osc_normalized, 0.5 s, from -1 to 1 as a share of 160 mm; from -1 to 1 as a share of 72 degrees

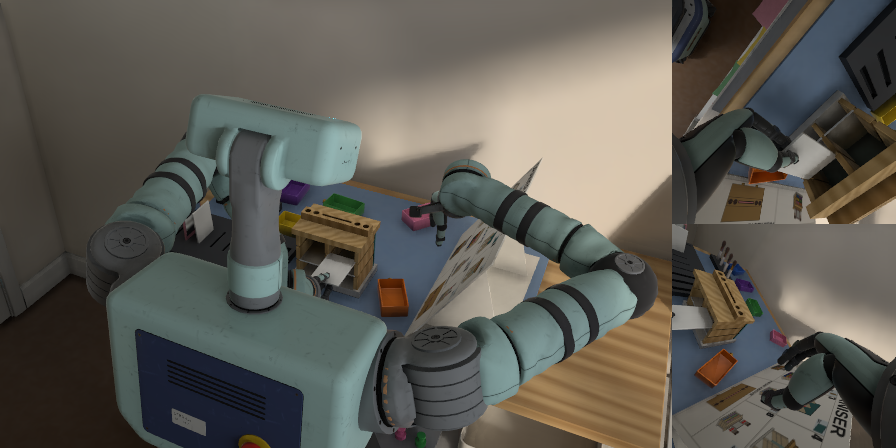R 541 -92 1041, 8 4 -100, 90 42 9, 40, tips 13 13 105, 18 66 106, 3 66 105. L 498 119 876, 100 -1 -5, 5 5 100, 0, tips 13 -33 105, 17 -44 106, 4 -46 106. Base. Camera -504 -352 1799, 75 33 -58, 42 -91 2

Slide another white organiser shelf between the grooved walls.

[0.000, 0.000, 0.000, 0.000, 0.000, 0.000, -0.01, 0.000, 0.000, 0.000, 0.000, 0.000, 0.000, 0.000, 0.000, 0.000, 0.128, -0.001, 0.004, 0.000, 0.000, 0.005, 0.99, 0.000, 0.000, 0.000, 0.000, 0.000, 0.000, 0.000, 0.000, 0.000, 0.000, 0.000, 0.000]
